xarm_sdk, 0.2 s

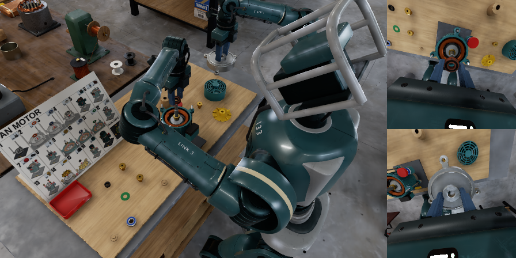R 437 -290 330, 1 0 -100, -1 -100 0, 40. L 459 -27 285, 1 0 -100, -1 -100 0, 34. Base. Camera -4 547 979, 36 -54 -76, -81 -58 3
right.set_servo_cartesian([437.0, -289.8, 330.0, 179.9, -0.4, -0.7])
right.set_gripper_position(305)
left.set_servo_cartesian([459.0, -26.6, 285.4, 180.0, -0.5, -0.7])
left.set_gripper_position(261)
base.move(0.0, 0.0, 0.0)

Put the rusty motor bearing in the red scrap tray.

right.set_servo_cartesian([436.9, -289.5, 330.9, 179.9, -0.5, -0.7])
right.set_gripper_position(0)
left.set_servo_cartesian([468.5, 2.0, 307.1, 180.0, -0.6, 1.4])
left.set_gripper_position(1)
base.move(-0.1, 0.1, 0.0)
